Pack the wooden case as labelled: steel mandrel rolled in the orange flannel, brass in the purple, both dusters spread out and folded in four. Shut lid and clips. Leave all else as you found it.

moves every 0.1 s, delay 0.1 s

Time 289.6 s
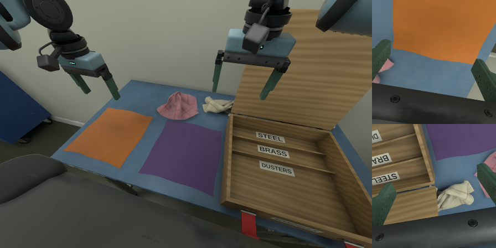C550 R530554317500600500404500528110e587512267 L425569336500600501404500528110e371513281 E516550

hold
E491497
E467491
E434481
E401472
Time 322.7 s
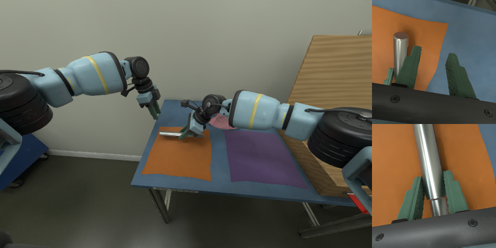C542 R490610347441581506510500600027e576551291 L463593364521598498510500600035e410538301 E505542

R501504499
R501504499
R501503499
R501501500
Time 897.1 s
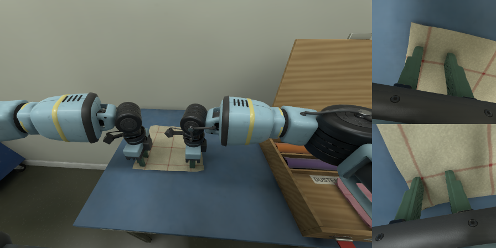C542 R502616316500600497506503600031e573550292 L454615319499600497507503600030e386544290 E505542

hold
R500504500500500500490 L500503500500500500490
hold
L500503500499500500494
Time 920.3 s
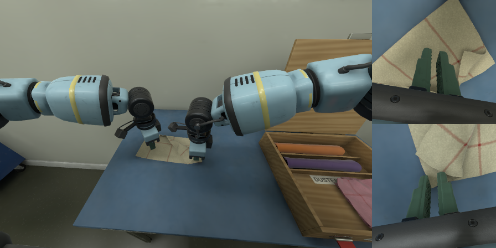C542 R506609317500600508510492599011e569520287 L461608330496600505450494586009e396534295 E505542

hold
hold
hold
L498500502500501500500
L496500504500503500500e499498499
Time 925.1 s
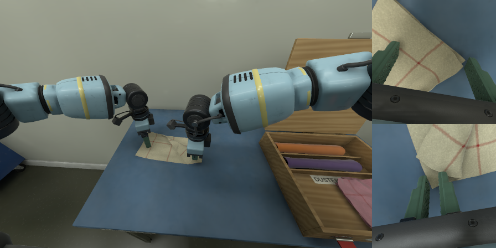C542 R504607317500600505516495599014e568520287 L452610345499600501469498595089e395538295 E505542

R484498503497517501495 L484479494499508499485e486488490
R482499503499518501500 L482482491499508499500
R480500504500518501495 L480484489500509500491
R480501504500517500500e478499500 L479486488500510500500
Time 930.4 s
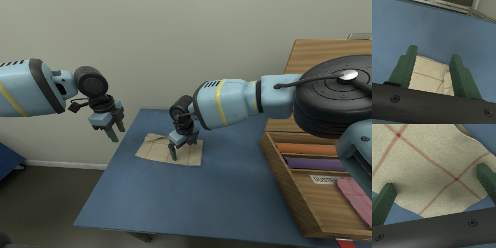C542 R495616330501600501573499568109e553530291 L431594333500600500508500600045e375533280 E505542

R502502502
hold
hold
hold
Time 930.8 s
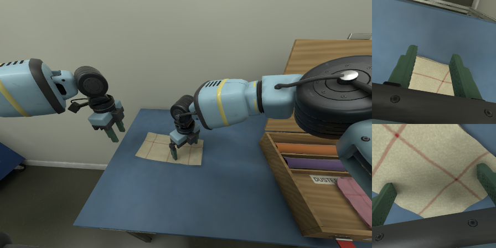C542 R496616330501600501573499568109e554530291 L431594333500600500508500600045e375533280 E505542

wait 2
R501501501
R501499501501500499497
R500495501501501500500
R499490501500503500495
R498486500499506501497
R496485500499509501500
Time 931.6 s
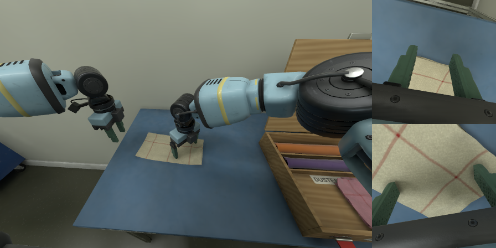C542 R495613330501600501575499566101e554528291 L431594333500600500508500600045e375533280 E505542

R494488501499513501496
R492493502500516501492e490494498
R490496503500517500500
R489497504500516500488
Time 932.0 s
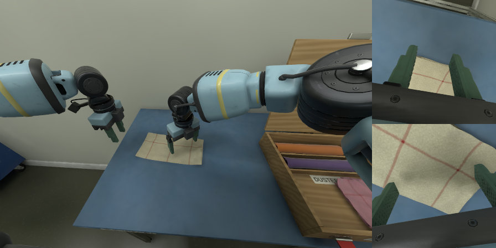C542 R493609331499600500587501549103e550526290 L431594333500600500508500600045e375533280 E505542

R489498504500516500500 L500500500500501500500
R489499504500517500485
R488499504500517500500
R488500504500517500496e492511501
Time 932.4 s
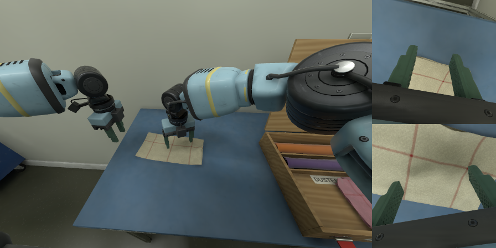C542 R488608333500600499597500526088e544527289 L431594333500600500509500600045e375533280 E505542

R487501504500517501500
R488502504500515501500
R492501502501509500500e497511502
R497502500e505516505
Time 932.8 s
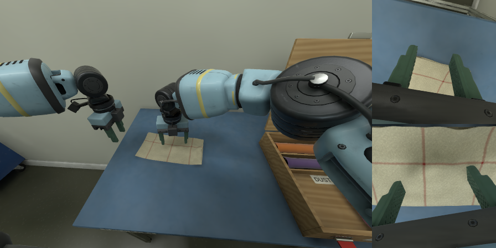C542 R483608334499600499600501504084e541530289 L431594333500600500509500600045e375533280 E505542

Re508515505
R501500500499500500500e506514503 Le501497500
R499501500499502500497e504516503
R496501502500509500500e497513502 L500499500
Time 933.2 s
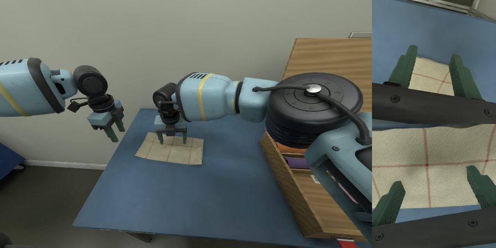C542 R482608334499600499600501501083e544538292 L431594333500600500509500600045e375532280 E505542

R494505501500513500500e494509500
R494505502500511500500
R497507501500506500500
R498507500500504500500
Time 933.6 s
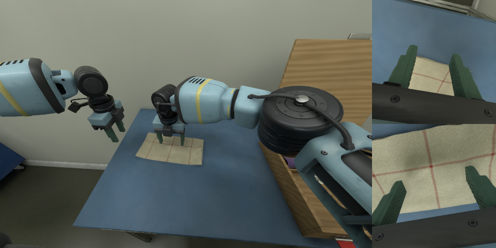C542 R480610335499600499599501487081e542541292 L431594333500600500509500600045e375533280 E505542

R499505500
hold
hold
R500503500
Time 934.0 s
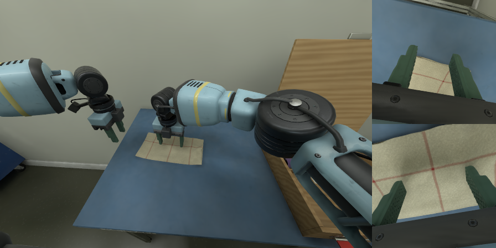C542 R480612335499600499599501483081e541543291 L431594333500600500509500600045e375533280 E505542

R500507501
R500508501
R500507500
R500506500
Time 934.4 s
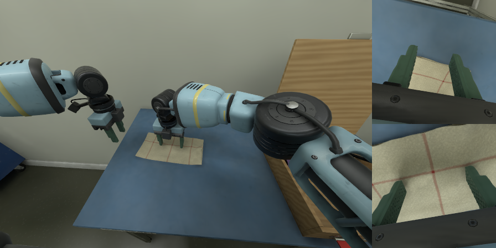C542 R480614336499600499599500483081e541544291 L431594333500600500509500600045e375533280 E505542

R500506500
R500505500
R500504500501500500497
R500504500500500500508
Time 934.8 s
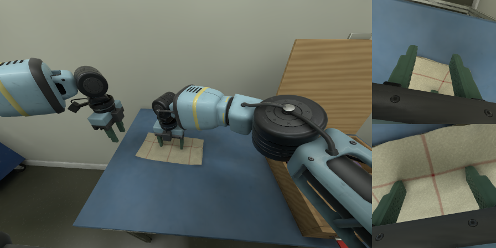C542 R480616336499600499599501483081e540545292 L431594333500600500509500600045e375533280 E505542

hold
hold
hold
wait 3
R500504500500500500490
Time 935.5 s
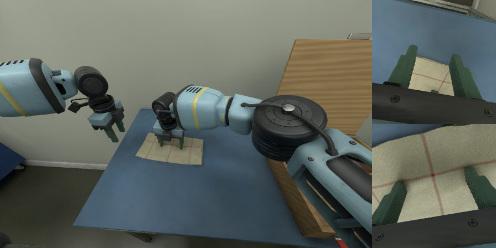C542 R480616336499600500599501483079e540545292 L431594333500600500509500600045e375533280 E505542

hold
hold
R500504500500500500497
hold
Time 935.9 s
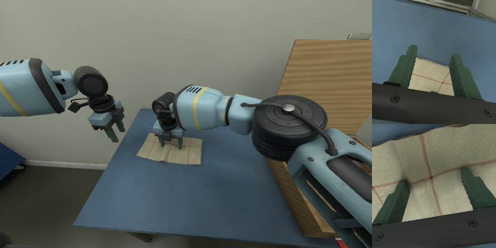C542 R480616336499600500599501483067e540545292 L431594333500600500509500600045e375533280 E505542

hold
R501504500500500500490
hold
R500504500500500500497
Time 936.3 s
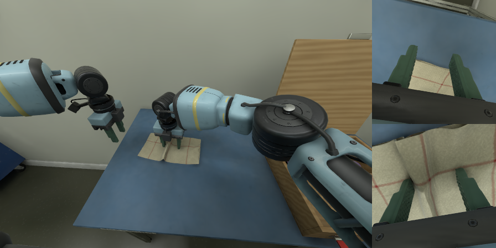C542 R480616336499600500599501483057e541545292 L431594333500600500509500600045e375533280 E505542

hold
R500504500500500500490
hold
R501504500500500500497
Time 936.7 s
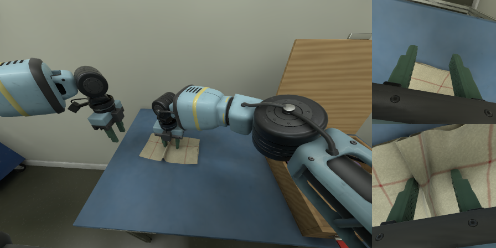C542 R480616336499600500599501483045e541545292 L431594333500600500509500600045e375533280 E505542

hold
R500504500500500500490
hold
R501504500499500500497
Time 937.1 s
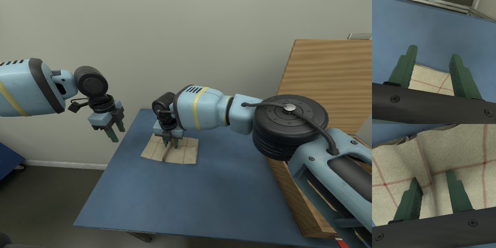C542 R480616336499600500599501483033e541545292 L431594333500600500509500600045e375533280 E505542

hold
R501504500500500499490
hold
R500504499500500500497
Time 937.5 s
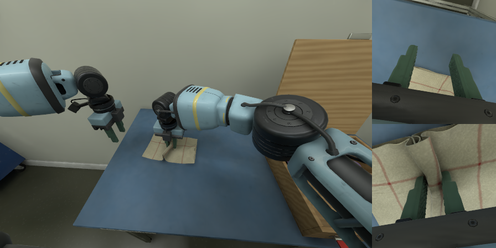C542 R480616336499600500599501483021e541545292 L431594333500600500509500600045e375533280 E505542

hold
R501504500499500500491
hold
hold
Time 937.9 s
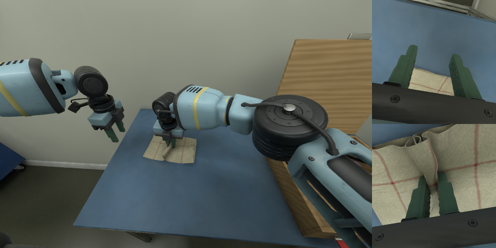C542 R480616336499600500599501483012e541545292 L431594333500600500509500600045e375533280 E505542

hold
R501504500500500499494
R501504500500500499494
R501504500500500500495
R501504500500500500495
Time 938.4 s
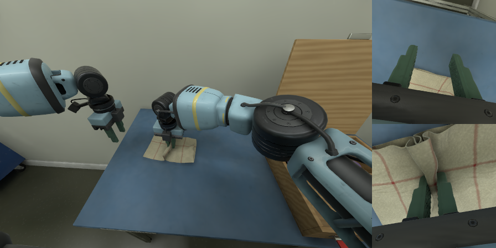C542 R480616336499600500599501483010e540545292 L431594333500600500509500600045e375533280 E505542

R501504500500500499495
hold
hold
hold
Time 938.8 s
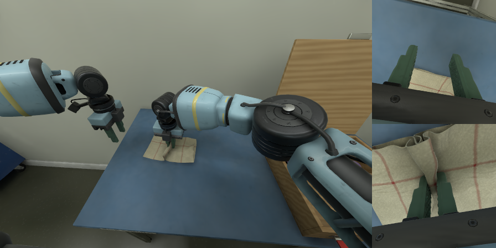C542 R480616336499600500599501483010e540545292 L431594333500600500509500600045e375533280 E505542

R501504500499500500514
hold
hold
hold
R501504499500500500516
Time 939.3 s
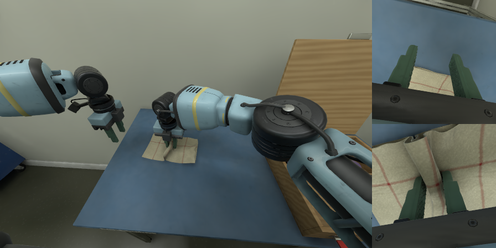C542 R480616336499600500599501483024e540545292 L431594333500600500509500600045e375533280 E505542

hold
hold
hold
R500504500500500500517
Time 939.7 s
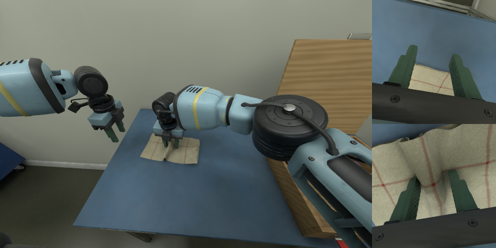C542 R480616336499600500599501483039e541545292 L431594333500600500509500600045e375533280 E505542

hold
R501504500
hold
R501504500500500500514
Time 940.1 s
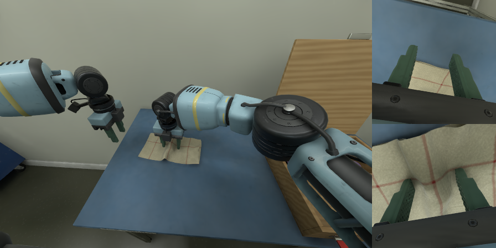C542 R480616336499600500599501483056e541545292 L431594333500600500509500600045e375533280 E505542

hold
hold
hold
R501504500500500500512
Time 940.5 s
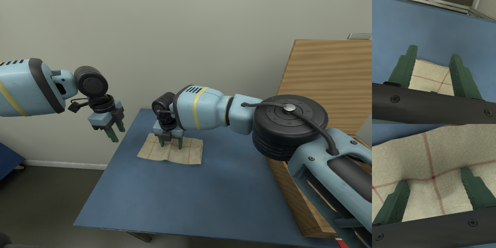C542 R480616336499600500599501483070e541545292 L431594333500600500509500600045e375533280 E505542

hold
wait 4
R501500500
R501497500500500500496
R500494500
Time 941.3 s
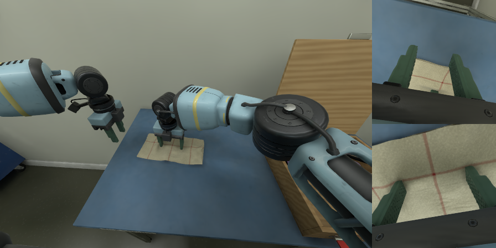C542 R480616336499600500599501483082e541545292 L431594333500600500509500600045e375533280 E505542

R500493500500500500478
R501495500
hold
hold
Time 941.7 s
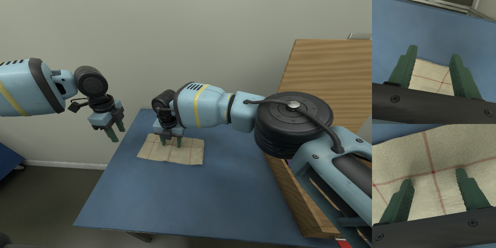C542 R480614336499600500599501483057e541543292 L431594333500600500509500600045e375533280 E505542

R500500500500500500481
hold
hold
hold
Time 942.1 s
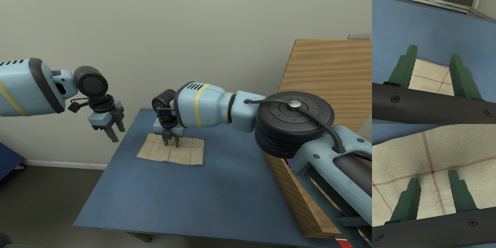C542 R480614336499600500599501483038e542543292 L431594333500600500509500600045e375533280 E505542

hold
R500501500
R500502500
R500504500
R500505500
R500506500
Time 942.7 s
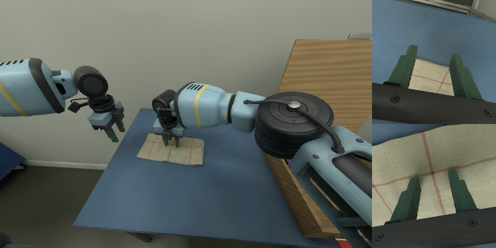C542 R480615336499600500599501483038e541544292 L431594333500600500509500600045e375533280 E505542

R500505500
R500504500
R500504500500500500497
hold
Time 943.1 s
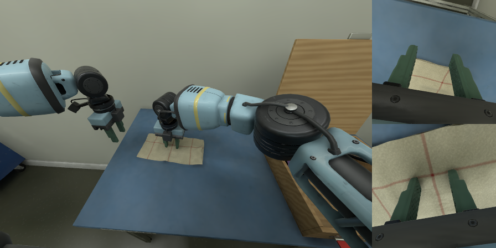C542 R480616336499600500599501483038e541545292 L431594333500600500509500600045e375533280 E505542

hold
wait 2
R500504500500500500490
R500504500500500500490
hold
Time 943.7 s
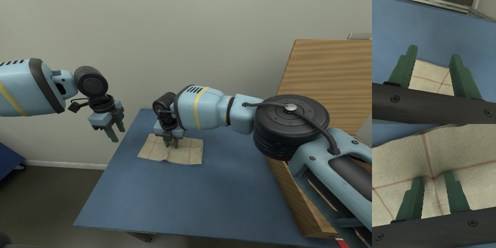C542 R480616336499600500599501483026e541545292 L431594333500600500509500600045e375533280 E505542

hold
R501504500499500500490
R501503500499500500490
hold
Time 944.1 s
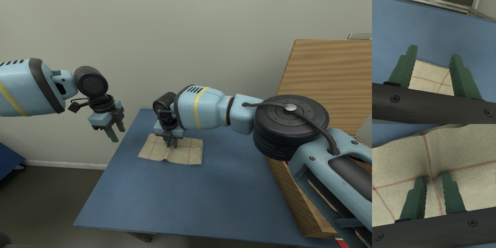C542 R480616336499600500599501483017e541545292 L431594333500600500509500600045e375533280 E505542

hold
R500503500500500500491
hold
R500504500500500500503
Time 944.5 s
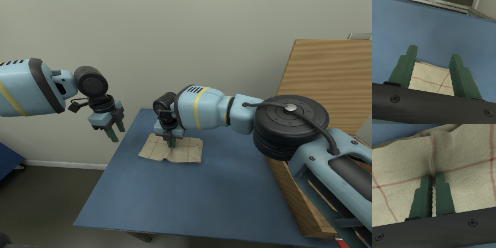C542 R480616336499600500598501483007e541545292 L431594333500600500509500600045e375533280 E505542

hold
R500504499500500499495
R501503499500500499495
hold
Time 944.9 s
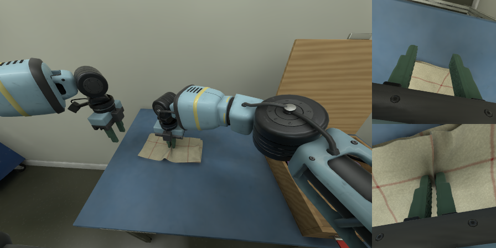C542 R480616336500600500598500483002e541545292 L431594333500600500509500600045e375533280 E505542

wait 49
R500504500
hold
hold
R501504500500500500511
hold
hold
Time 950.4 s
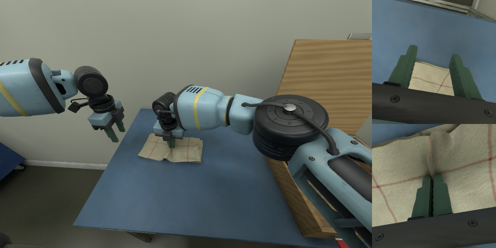C542 R480616336499600500598501483002e541545292 L431594333500600500509500600045e375533280 E505542

hold
hold
hold
R500504500500500500508
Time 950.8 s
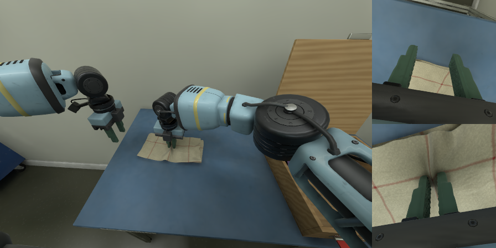C542 R480616336499600500598501483013e541545292 L431594333500600500509500600045e375533280 E505542

hold
R501503500499500500508
hold
R501504500500500500506
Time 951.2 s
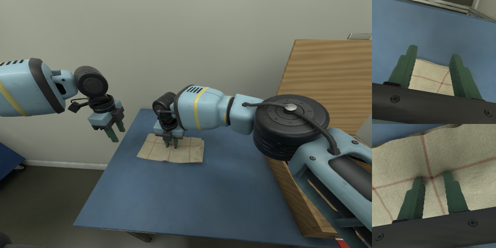C542 R480616336499600500598501483027e541545292 L431594333500600500509500600045e375533280 E505542

hold
R501503500
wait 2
R501500500
R501496500500500499503
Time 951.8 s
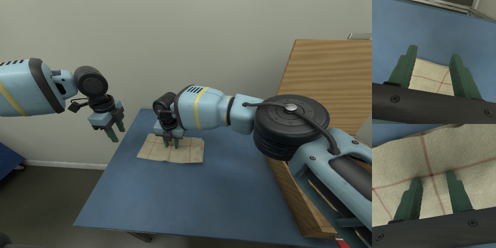C542 R480616336499600500598501483033e541545292 L431594333500600500509500600045e375533280 E505542

R500492500
R499490500500500500524
R500493500
R501496500500500500540
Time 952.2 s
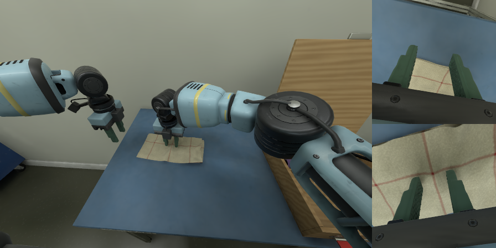C542 R480613336500600500598500483033e541543292 L431594333500600500509500600045e375533280 E505542

R500498500500500500539
R500500500
hold
hold
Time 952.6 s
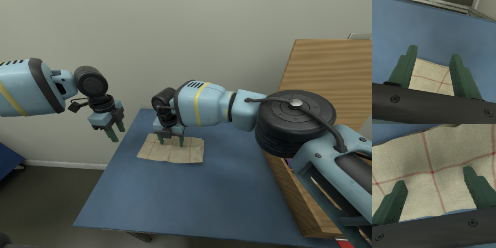C542 R480613336500600500598500483076e542543292 L431594333500600500509500600045e375533280 E505542

R500503500
R500506500
R500507500
R500507500
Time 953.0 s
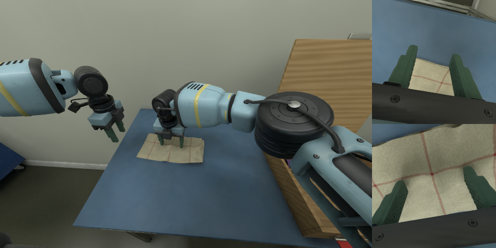C542 R480614336500600500598500483076e541544292 L431594333500600500509500600045e375533280 E505542

R500506500
R500505500
R500504500
R500504500
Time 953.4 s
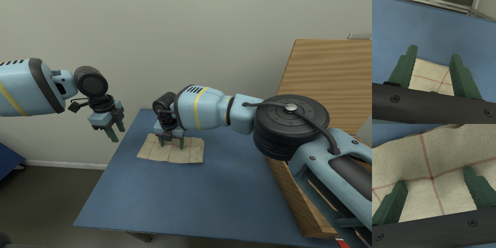C542 R480616336499600500598501483077e541545292 L431594333500600500509500600045e375533280 E505542

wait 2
R500504500500500500490
R500504500500500500490
R500504500500500500490
hold
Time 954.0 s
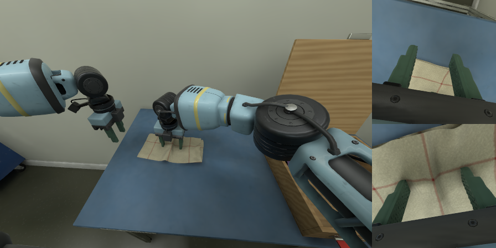C542 R480616336499600500598501483067e541545292 L431594333500600500509500600045e375533280 E505542

R500504500499499500490
hold
R500504500500500500500
hold
